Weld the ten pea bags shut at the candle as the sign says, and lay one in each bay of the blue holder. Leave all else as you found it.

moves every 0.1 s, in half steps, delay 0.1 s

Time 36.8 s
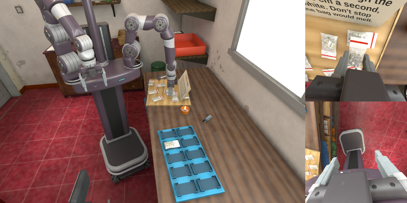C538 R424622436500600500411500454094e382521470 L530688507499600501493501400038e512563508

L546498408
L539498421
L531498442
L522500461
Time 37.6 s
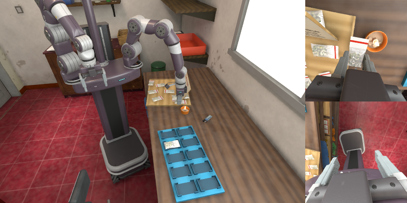C538 R424622436500600500411500454094e382521470 L542688483500600500493500400038e515566493

L498500486
L499500472
L498498468
L497498472
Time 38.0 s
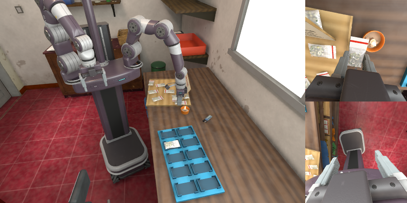C538 R424622436500600500411500454094e382521470 L542688480500600500494500400038e515567492

L497498476498500500500
L497498478
L495498476
L495498476
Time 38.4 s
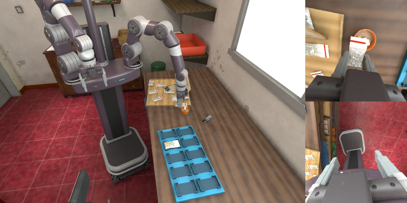C538 R424622436500600500411500454094e382521470 L542688475500600500494500400038e515568489

L497498476
L497498476
L497498476
L497498476
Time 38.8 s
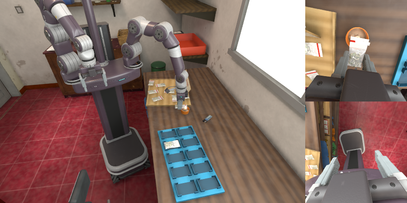C538 R424622436500600500411500454094e382521470 L541688470500600500494500400038e514568485

L495498476
L495498476
L496498468
L495498458500502500500
